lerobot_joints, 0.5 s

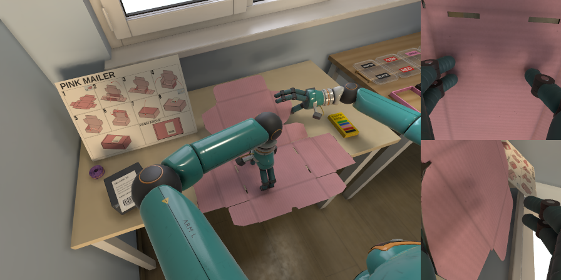R joints 69 42 -31 55 133 -56 -103, 686 -107 98, 32 93 -19, -18 25 95, 73, tips 0 -45 145, 12 45 147, -12 45 147. L joints 96 44 -74 99 78 -84 -104, 483 58 22, -1 -1 -100, 100 1 -1, 80, tips 0 49 146, 12 -48 147, -12 -48 147. Torso joints 383. Base. Camera 180 266 657, 61 -12 -78, -28 -96 -8
{"right_j1.pos": 69.4, "right_j2.pos": 41.9, "right_j3.pos": -30.8, "right_j4.pos": 55.1, "right_j5.pos": 133.0, "right_j6.pos": -55.9, "right_j7.pos": -103.0, "right_grip.pos": 58, "right_thumb_x.pos": 0.0, "right_thumb_y.pos": -44.9, "right_thumb_z.pos": 145.3, "right_index_x.pos": 11.5, "right_index_y.pos": 45.4, "right_index_z.pos": 146.7, "right_middle_x.pos": -11.5, "right_middle_y.pos": 45.4, "right_middle_z.pos": 146.7, "left_j1.pos": 95.8, "left_j2.pos": 44.3, "left_j3.pos": -73.6, "left_j4.pos": 99.3, "left_j5.pos": 78.1, "left_j6.pos": -83.9, "left_j7.pos": -103.6, "left_grip.pos": 64, "left_thumb_x.pos": 0.0, "left_thumb_y.pos": 49.1, "left_thumb_z.pos": 145.6, "left_index_x.pos": 11.5, "left_index_y.pos": -48.5, "left_index_z.pos": 146.9, "left_middle_x.pos": -11.5, "left_middle_y.pos": -47.9, "left_middle_z.pos": 146.8, "t1.pos": 382.7, "forward.pos": 0.0, "left.pos": 0.0, "turn_left.pos": 0.0}

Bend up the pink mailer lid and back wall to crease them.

{"right_j1.pos": 70.0, "right_j2.pos": 41.1, "right_j3.pos": -31.0, "right_j4.pos": 52.9, "right_j5.pos": 133.1, "right_j6.pos": -55.9, "right_j7.pos": -101.7, "right_grip.pos": 60, "right_thumb_x.pos": 0.0, "right_thumb_y.pos": -46.2, "right_thumb_z.pos": 145.3, "right_index_x.pos": 11.5, "right_index_y.pos": 45.6, "right_index_z.pos": 147.0, "right_middle_x.pos": -11.5, "right_middle_y.pos": 45.6, "right_middle_z.pos": 147.0, "left_j1.pos": 93.0, "left_j2.pos": 59.7, "left_j3.pos": -71.9, "left_j4.pos": 105.0, "left_j5.pos": 80.7, "left_j6.pos": -81.4, "left_j7.pos": -113.0, "left_grip.pos": 67, "left_thumb_x.pos": 0.0, "left_thumb_y.pos": 51.8, "left_thumb_z.pos": 145.7, "left_index_x.pos": 11.5, "left_index_y.pos": -50.2, "left_index_z.pos": 146.9, "left_middle_x.pos": -11.5, "left_middle_y.pos": -50.0, "left_middle_z.pos": 146.9, "t1.pos": 383.7, "forward.pos": 0.0, "left.pos": 0.3, "turn_left.pos": 0.0}
